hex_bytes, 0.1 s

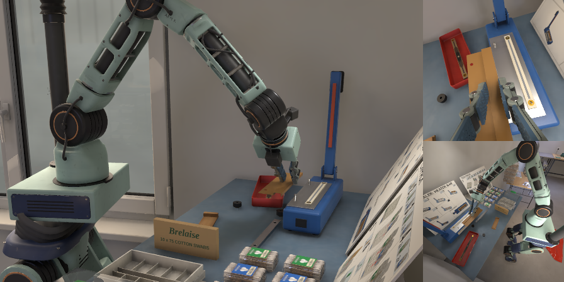R 194 332 1142, 30 71 64, 91 0 -42, 21. Base. Camera 463, 0 20 98, 100 1 0

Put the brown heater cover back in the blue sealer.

85F8DB85E8057FB803EDD800800800
